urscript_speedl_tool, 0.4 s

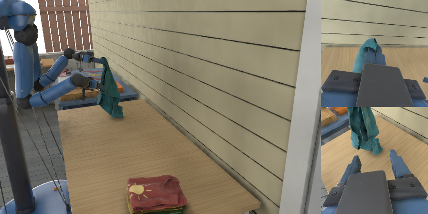R -410 466 1740, 26 45 85, 96 -9 -25, 70. L -410 339 1965, 94 30 14, 15 -1 -99, 5. Base. Camera 753, -1 33 95, 100 3 0

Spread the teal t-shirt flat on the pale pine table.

speedl(in_tool([0.018, 0.007, -0.005, -0.08, 0.17, 0.14]), a=5) # right
rq_move(66) # right
speedl(in_tool([0.193, -0.019, -0.014, -0.01, 0.31, 0.00]), a=5) # left
rq_move(255) # left
set_base([0.000, 0.000, 0.000])
